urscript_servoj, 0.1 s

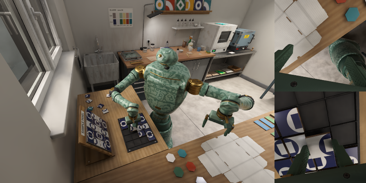R joints 75 24 -73 100 114 -125 64, 469 -82 42, -1 -1 -100, 78 -63 0, 49. L joints 95 89 -62 121 159 -143 90, 346 425 229, 0 0 -100, 0 -100 0, 110. Torso joints 293. Base. Camera 993 248 847, -70 -40 -59, -51 86 2
servoj([1.3146, 0.4158, -1.2738, 1.7458, 1.9890, -2.1870, 1.1213]) # right
rq_move(142) # right
servoj([1.6592, 1.5534, -1.0886, 2.1196, 2.7697, -2.4923, 1.5790]) # left
rq_move(0) # left
set_torso([0.293])
set_base([0.000, 0.000, 0.0000])

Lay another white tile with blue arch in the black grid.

servoj([1.3112, 0.4144, -1.2692, 1.7431, 1.9782, -2.1795, 1.1184]) # right
rq_move(165) # right
servoj([1.6598, 1.5541, -1.0882, 2.1196, 2.7704, -2.4913, 1.5781]) # left
set_base([0.000, 0.000, 0.0001])
